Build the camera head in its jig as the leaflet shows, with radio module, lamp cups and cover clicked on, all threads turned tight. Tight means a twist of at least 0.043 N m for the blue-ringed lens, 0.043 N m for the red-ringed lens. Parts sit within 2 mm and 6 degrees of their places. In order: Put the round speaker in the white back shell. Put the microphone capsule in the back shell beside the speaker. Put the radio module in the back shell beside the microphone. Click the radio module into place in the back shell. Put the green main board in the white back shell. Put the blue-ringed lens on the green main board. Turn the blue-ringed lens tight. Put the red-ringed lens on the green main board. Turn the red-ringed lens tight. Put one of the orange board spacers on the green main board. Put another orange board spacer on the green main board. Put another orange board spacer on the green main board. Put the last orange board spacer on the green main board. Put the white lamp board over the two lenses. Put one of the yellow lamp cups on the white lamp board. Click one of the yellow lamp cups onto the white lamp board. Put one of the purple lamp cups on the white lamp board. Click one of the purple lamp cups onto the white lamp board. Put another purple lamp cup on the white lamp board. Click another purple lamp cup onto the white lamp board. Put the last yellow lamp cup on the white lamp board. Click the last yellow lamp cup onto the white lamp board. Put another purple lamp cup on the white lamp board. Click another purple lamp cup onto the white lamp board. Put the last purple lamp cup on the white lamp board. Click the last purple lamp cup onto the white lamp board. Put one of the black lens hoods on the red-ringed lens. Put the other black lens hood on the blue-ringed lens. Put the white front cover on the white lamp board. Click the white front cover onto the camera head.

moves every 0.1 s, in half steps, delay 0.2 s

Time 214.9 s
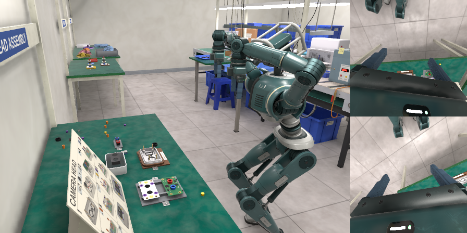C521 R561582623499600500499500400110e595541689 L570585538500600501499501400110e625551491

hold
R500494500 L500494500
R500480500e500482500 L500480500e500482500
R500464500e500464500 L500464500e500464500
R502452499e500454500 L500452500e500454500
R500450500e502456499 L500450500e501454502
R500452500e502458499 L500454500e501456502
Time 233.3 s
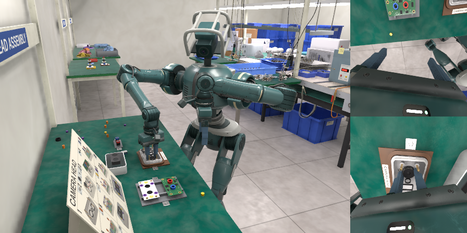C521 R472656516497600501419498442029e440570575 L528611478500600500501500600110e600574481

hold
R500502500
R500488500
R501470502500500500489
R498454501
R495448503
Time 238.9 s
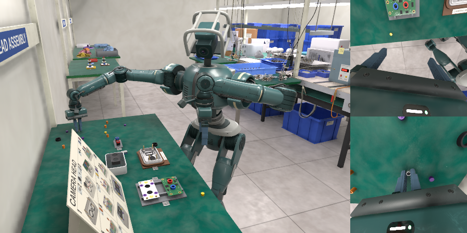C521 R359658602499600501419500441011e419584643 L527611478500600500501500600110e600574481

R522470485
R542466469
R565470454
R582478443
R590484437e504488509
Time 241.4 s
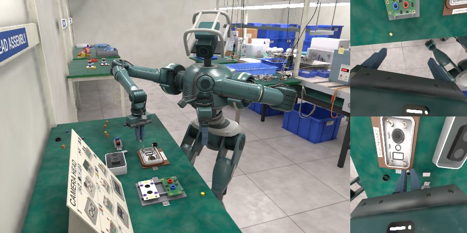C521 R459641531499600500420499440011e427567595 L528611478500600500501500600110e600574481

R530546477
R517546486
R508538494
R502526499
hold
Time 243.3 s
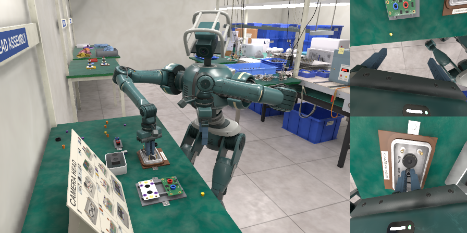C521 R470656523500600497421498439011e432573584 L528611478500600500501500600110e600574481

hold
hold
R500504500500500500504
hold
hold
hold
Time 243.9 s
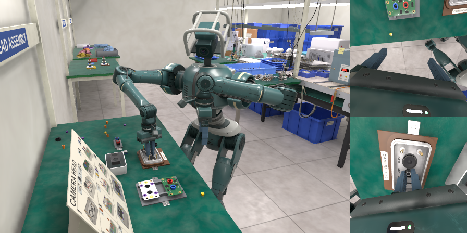C521 R470656523500600497420498439015e432574583 L527611478500600500501500600110e600574481

R500494500
R500480500500502500500
R494464502500504500526
R484456506502506499500
R469456511502508499500
R452460518501508502500
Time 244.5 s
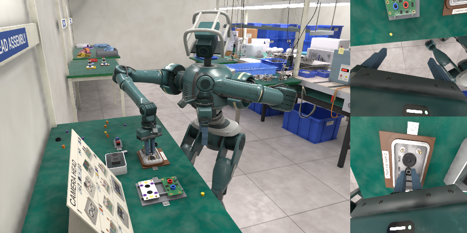C521 R470652523500600497420498440019e432572584 L528611478500600500501500600110e600574481

R435468525501510502500
R420476528503512501500e476488554
R416488530503512501500e478494553
R422498528500512500500e481500547
R435512525500510500500
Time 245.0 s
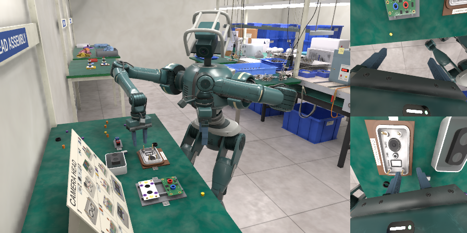C521 R455643528499600498415498448041e427568595 L527611478500600500501500600110e600574481

R444524521501510502500
R458538516503508501500
R471548510503508501500
R482548505501508502500
R492538503500506500500
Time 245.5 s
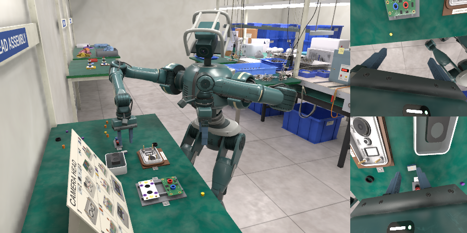C521 R440646534499600499411499455041e423570605 L527611478500600500501500600110e600574481

R498522501
hold
hold
hold
hold
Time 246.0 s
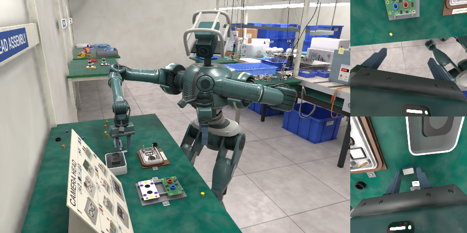C521 R437655535499600500409499459041e422574604 L527611478500600500501500600110e600574481

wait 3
R500506500
R500512500
R500514500
R500510500
R500508500
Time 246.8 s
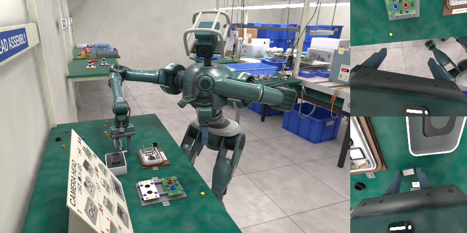C521 R437656535499600500409499459041e422575604 L527611478500600500501500600110e600574481

R500508500
hold
R500502500
R500500500500502500485
hold
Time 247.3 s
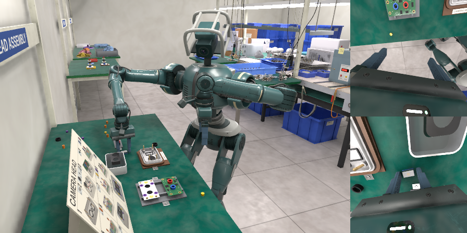C521 R437658535499600500409499459041e422576603 L527611478500600500501500600110e600574481

hold
hold
R500498500
R504486499501500502497
R512470497502502503500
R533454492504504507500
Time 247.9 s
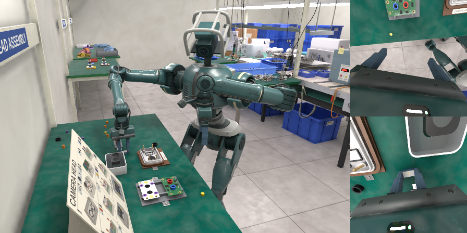C521 R437658535499600500408499460028e422576603 L527611478500600500501500600110e600574481

R557448488507504507500
R578448484508506509500e529456454
R587452482508506509500e539456443
R587462482508506509500
R579476485507506507500
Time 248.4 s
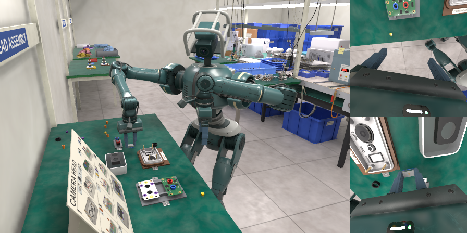C521 R448647533494600504407496463028e426568597 L527611478500600500501500600110e600574481

R562498488504506507500
R545516492503504505500
R525538495504502502500
R512552497504502502500
R504548499
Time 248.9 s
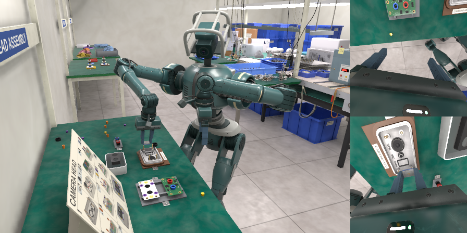C521 R466643529487599510406491468028e436563583 L528611478500600500501500600110e600574481

R503534501
R500516500
R498506501
hold
hold
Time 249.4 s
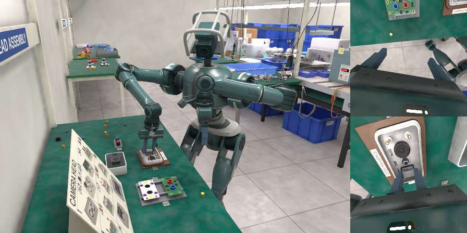C521 R468653529486598512406490468028e437569579 L527611478500600500501500600110e600574481

hold
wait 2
R502506499501502497500
R502510499501504494500
R502510499
hold
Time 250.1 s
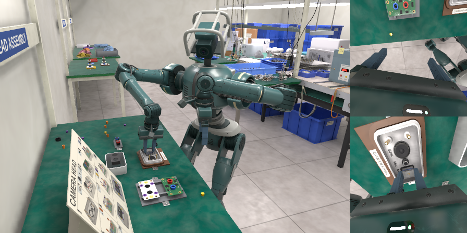C521 R468654529487598512405492469028e437569579 L528611478500600500501500600110e600574481

R503502498
R505502497
R505502497493500493500
R503504498488500486500
R502504499483500482500
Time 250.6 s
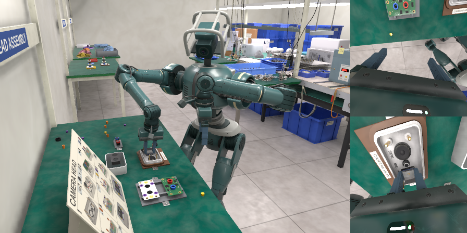C521 R468655529489599512405493470028e437570579 L527611478500600500501500600110e600574481

R502504499484500484500
R500504500489500488500
R500504500
hold
hold
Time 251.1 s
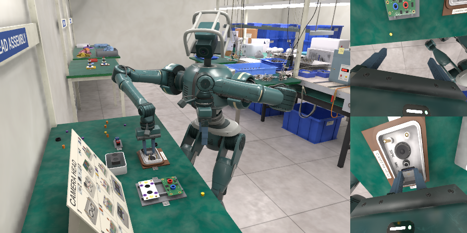C521 R468655529501600501405501470028e431572586 L527611478500600500501500600110e600574481

hold
R500502500500500500505
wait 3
R500498500
R500488500
R500480500
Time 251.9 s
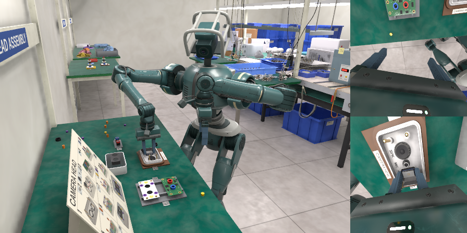C521 R468656529501600501405501470033e430573587 L528611478500600500501500600110e600574481

R498484501497500502500
R498494501496500505500
hold
hold
hold
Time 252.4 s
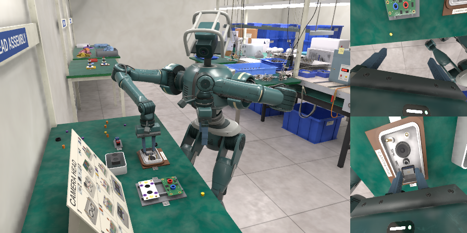C521 R468653529500600500405500470033e430571588 L527611478500600500501500600110e600574481

R500500500500500500479
hold
hold
hold
hold
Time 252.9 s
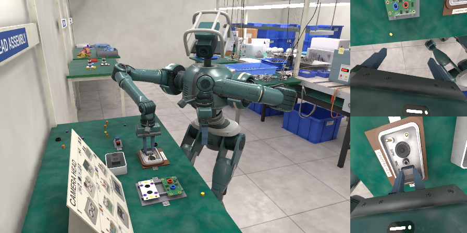C521 R468653529499600499405499470019e430571588 L527611478500600500501500600110e600574481

hold
R500504500
R500510500
R500518500
R500520500
R500526500e503506493
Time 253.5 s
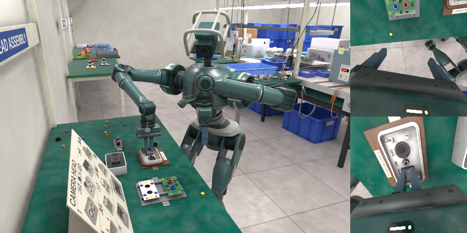C521 R468654529499600499405499470012e430571587 L527611478500600500501500600110e600574481

R501532502
R501536502
hold
hold
R500516500
R500500500 L495502496500500500461
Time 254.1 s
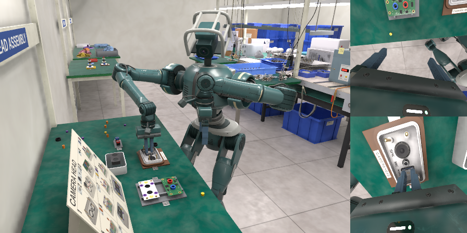C521 R468654529498600499405498470012e431571587 L528611478500600500501500600110e600574481

R498482501 L487510492500498500500
R497464502500502500533 L476522490500494500500
R487452506500504500500 L456544481500488500500
R477448513500506500500 L439560474500484500500
R463450520500506500500 L428570469500482500500
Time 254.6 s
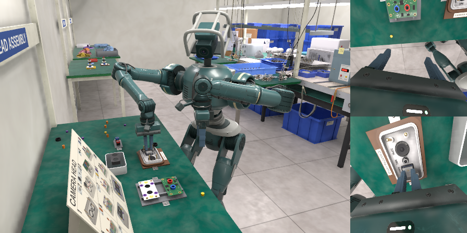C521 R468649529499600500404499471017e431569588 L524614476500600500498500600086e598575481

R451456528500506500500 L426574468500480500500
R434464535500506500500 L424576466501480502500
R423470542500508500500e477490573 L428576469499480503500
R413478549500508500500e477496581 L439572474498482501500
R408484553500508500500e480504581 L452566479498486501500
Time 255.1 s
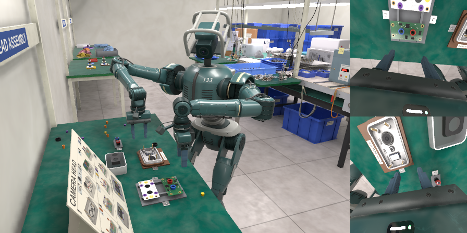C521 R455638536499600499403499477045e426564601 L505633467500600501480499598071e580581479

R403492553500510500500e483510579 L471552486498490501500
R406494551500510500500 L487536495498492501500
R418502546501508502500 L496516498
R432512539501506502500
R456520525500504500500
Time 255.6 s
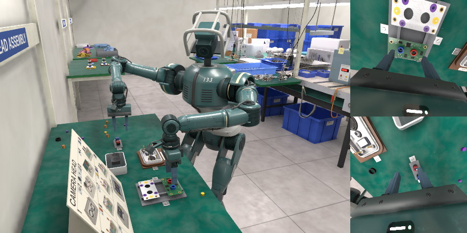C521 R430635550499600499401499485045e421566622 L497647464500600500470500595071e569588481

R477522513500504500500
R493514504
R498506501 L500500500
hold
hold
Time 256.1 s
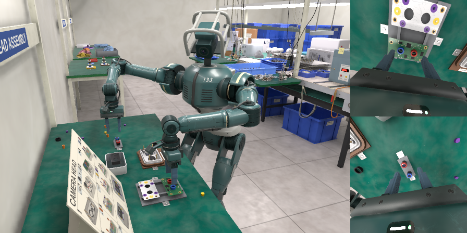C521 R422639555499600499401499488045e420569628 L497647463500600500469500595071e569588481

hold
L501520497501498502500
L503536493
L503534493502498499500
L501520497
L498510501
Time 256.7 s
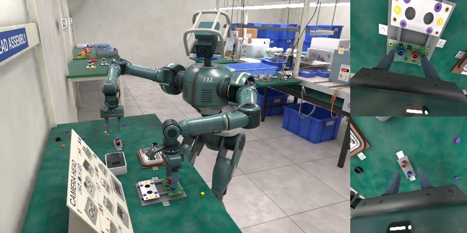C521 R422639555499600499401499488045e420569629 L497652462499600501468499595071e569590481

L500508500
hold
hold
L500500500500500500486
hold
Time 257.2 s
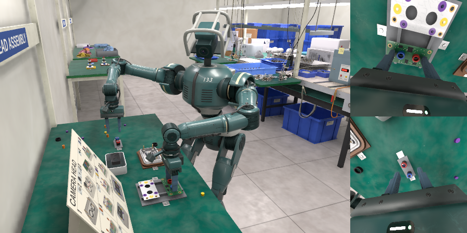C521 R422639555499600499401499488045e420569628 L497654462500600501468499595071e569592481

hold
hold
L498498501
L499488506500500500497
L496474512
L486466533
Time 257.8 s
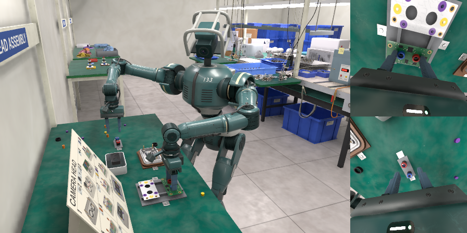C521 R422639555499600499401499488045e420569628 L497654462500600501468499595059e569592481

L476466557
L465472581
L460478594
Re500500500 L456482599e458484513
L457484601500500500500
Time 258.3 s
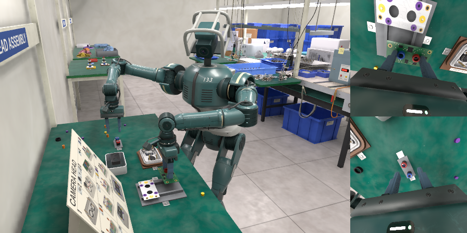C521 R422639555499600499401499488045e420569628 L492647474500600501468499595059e566588481

L458484603
L459484600
L459486600500500500500
L459490600
L463500588
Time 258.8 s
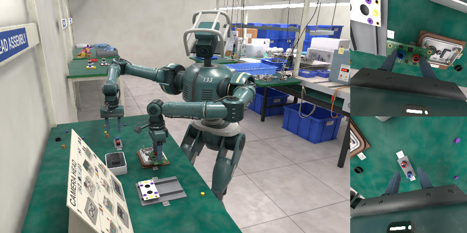C521 R422639555499600499401499488045e420569628 L481642500500600500468500595059e553585486

L469508569
L481518544
L491520523
L497514507
hold
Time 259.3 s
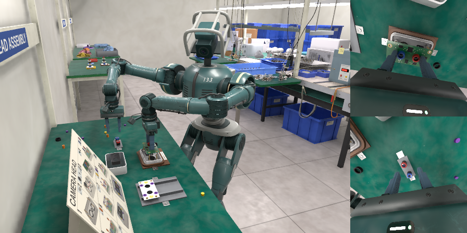C521 R422639555499600499401499488045e420569628 L472643520501600500468500595059e541585493

L500500500
hold
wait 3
L502506499
L502510499
L502512499
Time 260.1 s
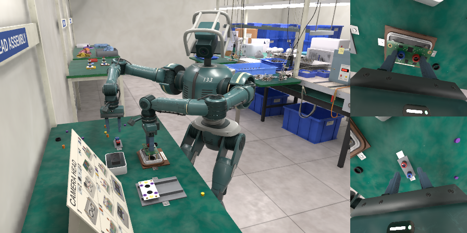C521 R422639555499600499401499488045e420569628 L471645521501600500468500595059e540586493

L500510500502500499500
L500514500
L500520500
L500524500
L500522500
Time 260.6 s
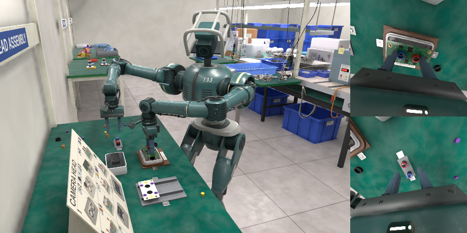C521 R422639555499600499401499488045e420569628 L472648521501600501468499595059e540588493

L500516500
L500510500
hold
hold
L500502500500500500504
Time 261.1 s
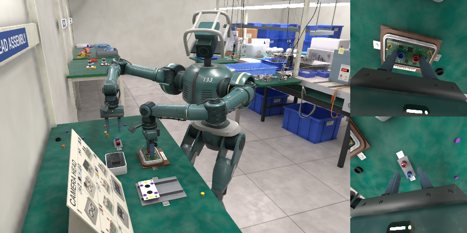C521 R422639555499600499401499488045e420569628 L472652521501600501468499595059e540591494

hold
hold
hold
R499502503500494500486 L500492500
R501510509500486500500 L500480500
R502522521500470500500 L505468489
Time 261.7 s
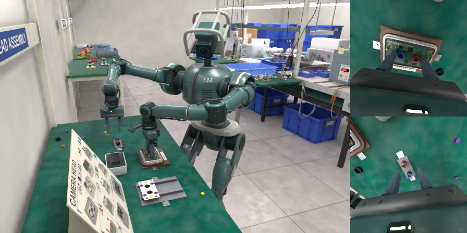C521 R422639555499600499401499488045e420569628 L472653521501600501468499595063e540591494

R501536533500454500500 L511462473
R501542538500446500500e500514532 L520464448499502498500
R501540538502448499500e500514529 L529468425
R500530529501458502500 L537474408500502500500
R502520521500472500500 L540478401500502500500
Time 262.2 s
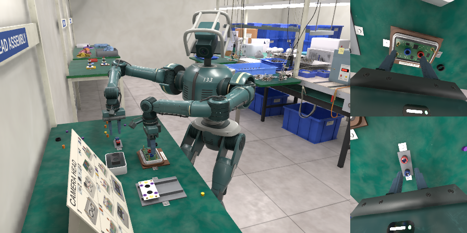C521 R422646561499600499409499458031e419573634 L474645516501600501469500595063e544587491

R502510511500484500500 L540482401500504500500
R501506504 L540484401
L538484399499502498500
L538482399499502498500
L538482399
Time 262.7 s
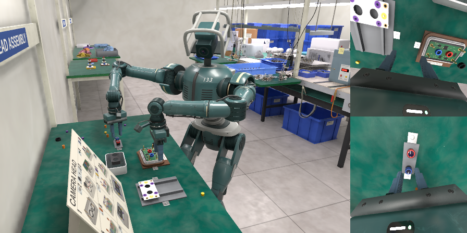C521 R423650565499600500421499438031e419575638 L484639491501600501471499596063e558584484

L540486401500502500500
L536494411
L531502424499502498500
L523512444499502498500
L512520468
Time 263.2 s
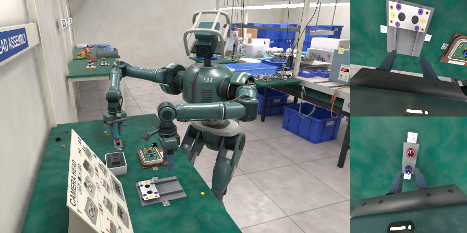C521 R423650565499600500421499438031e419575638 L494635467501600501473499596063e567583481

L505518487
hold
hold
hold
R500506500
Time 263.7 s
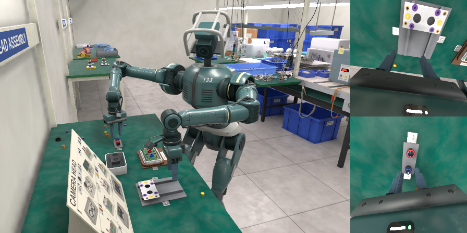C521 R423650565499600500421499438031e419575638 L498638457501600501474500596063e568585481

R501514502
R499518503
R500518500
R500514500
R500510500500500500486
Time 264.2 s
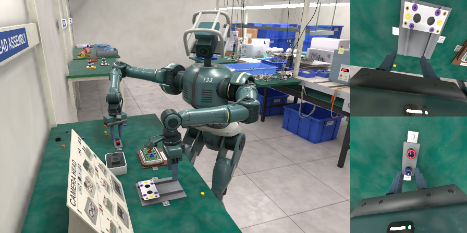C521 R422653566499600500421499438031e419576637 L498639457501600501474500596063e568585481

hold
hold
hold
R500496500500498500500
R502486499500494500500
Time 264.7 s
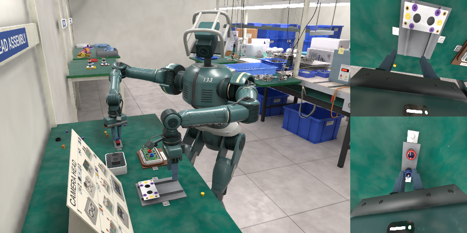C521 R422655566499600500421499438019e419577637 L498639457501600501474500596063e568585481

R502474496500486500500
R511464491500472500500
R519458482500458500500
R533460466500444500500e501476466
R546466454502434499500e500476450
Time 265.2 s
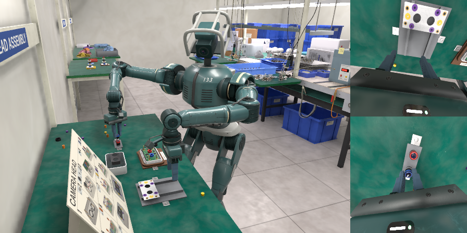C521 R424649564499600500431499427019e419575637 L498639457501600501474500596063e568585481

R555476446502428499500e501478437
R559482441500424500500e504482430
R561488437500422500500e507484425
R562490439500420500500
R562492439500420500500
